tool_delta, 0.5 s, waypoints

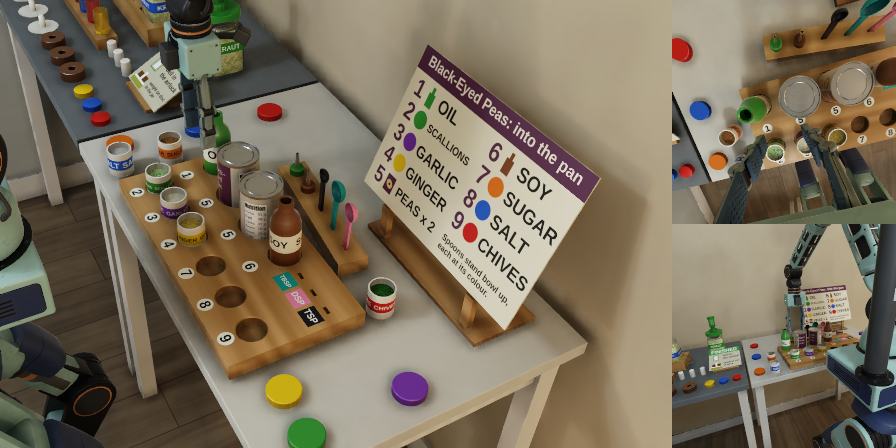R -195 782 1145, 1 100 -1, 50 -1 -86, 60. Base. Camera 951, 3 65 76, 100 -5 0

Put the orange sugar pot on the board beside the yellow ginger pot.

R495347583501500500500 B500500500
